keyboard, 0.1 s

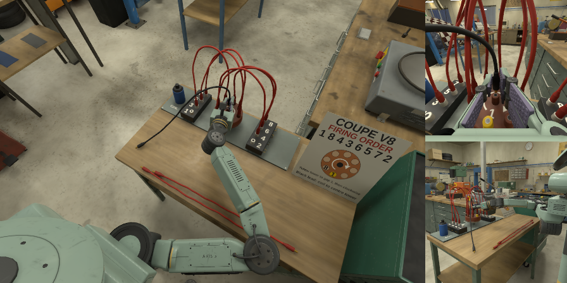R 60 676 590, 27 22 94, 96 0 -27, 14. Base. Camera 851, -1 86 51, 100 1 0

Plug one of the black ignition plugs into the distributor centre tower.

> x14
